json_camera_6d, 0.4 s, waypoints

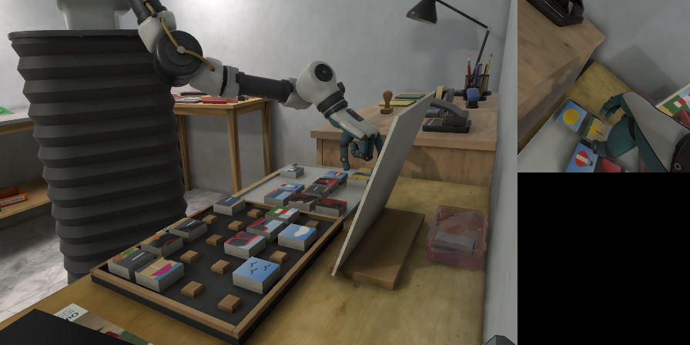R 236 -13 834, 5 95 30, 85 12 -52, 50, tips 15 14 124, 24 79 125, 6 79 125, -10 40 66, -22 39 59. Base. Camera 292, -5 -95 -29
{"arm": {"position": [0.236, -0.013, 0.834], "rotation": [0.531, -0.276, 0.801, 0.846, 0.117, -0.520], "gripper": 0.050, "thumb": [0.015, 0.014, 0.124], "index": [0.024, 0.079, 0.125], "middle": [0.006, 0.079, 0.125], "ring": [-0.010, 0.040, 0.066], "little": [-0.022, 0.039, 0.059]}, "base": [0.000, 0.000, 0.000]}

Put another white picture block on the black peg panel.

{"arm": {"position": [0.240, 0.008, 0.839], "rotation": [0.542, -0.271, 0.796, 0.838, 0.099, -0.537], "gripper": 0.050, "thumb": [0.015, 0.014, 0.124], "index": [0.024, 0.080, 0.125], "middle": [0.006, 0.079, 0.125], "ring": [-0.010, 0.040, 0.066], "little": [-0.021, 0.039, 0.059]}, "base": [0.000, 0.000, 0.000]}
